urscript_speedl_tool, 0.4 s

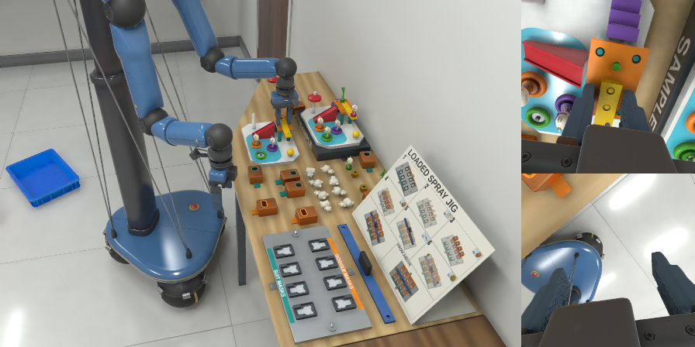R -105 991 1070, 0 100 0, -23 0 -97, 94. L 100 1003 1503, 0 100 0, 98 0 19, 31. Base. Camera 1894, 1 64 76, 100 -1 0

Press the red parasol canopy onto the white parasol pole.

speedl(in_tool([0.000, 0.000, 0.000, 0.00, 0.00, 0.00]), a=5) # right
rq_move(0) # right
speedl(in_tool([0.003, 0.002, -0.015, 0.00, 0.00, 0.00]), a=5) # left
rq_move(170) # left
set_base([0.000, 0.000, 0.000])
